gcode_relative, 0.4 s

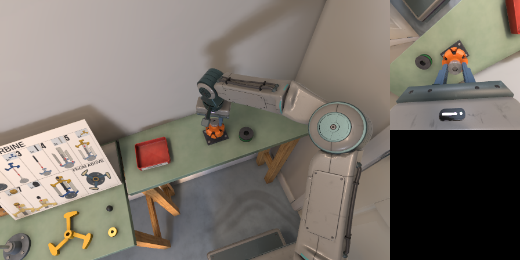R 626 1 113, 0 1 -100, 49 87 1, 33. Base. Camera 198 123 907, 47 -5 -88, -30 -95 -11

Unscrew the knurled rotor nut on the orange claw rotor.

G91 G1 X0.2 Y-0.9 Z3.1 A0.1 B-0.5 C-5.8 S48.3
